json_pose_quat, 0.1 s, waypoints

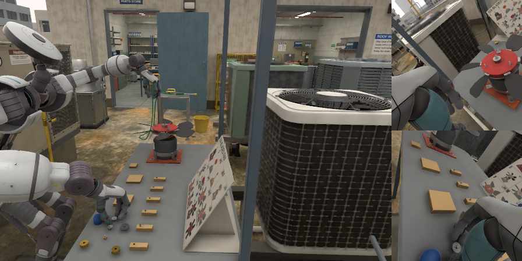R 535 -456 20, 0 0 -100, 73 68 0, 25, tips 21 35 153, 34 80 154, 9 80 154. L 637 414 330, 1 0 -100, -89 46 0, 27, tips 21 -35 153, 34 -81 155, 9 -82 155. Base. Camera 753 -1294 637, 10 94 -31, 99 -10 2
{"right": {"position": [0.535, -0.456, 0.020], "rotation": [0.001, 0.397, 0.918, 0.001], "gripper": 0.025, "thumb": [0.021, 0.035, 0.153], "index": [0.034, 0.080, 0.154], "middle": [0.009, 0.080, 0.154]}, "left": {"position": [0.637, 0.414, 0.330], "rotation": [0.003, -0.522, 0.853, -0.001], "gripper": 0.027, "thumb": [0.021, -0.035, 0.153], "index": [0.034, -0.081, 0.155], "middle": [0.009, -0.082, 0.155]}, "base": [0.000, 0.000, 0.000]}

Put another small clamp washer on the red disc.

{"right": {"position": [0.534, -0.456, 0.018], "rotation": [0.003, 0.404, 0.915, 0.000], "gripper": 0.022, "thumb": [0.021, 0.037, 0.153], "index": [0.034, 0.077, 0.154], "middle": [0.009, 0.077, 0.154]}, "left": {"rotation": [0.003, -0.524, 0.852, 0.001], "gripper": 0.026, "thumb": [0.022, -0.035, 0.153], "index": [0.034, -0.082, 0.155], "middle": [0.009, -0.081, 0.155]}, "base": [0.000, -0.001, 0.001]}
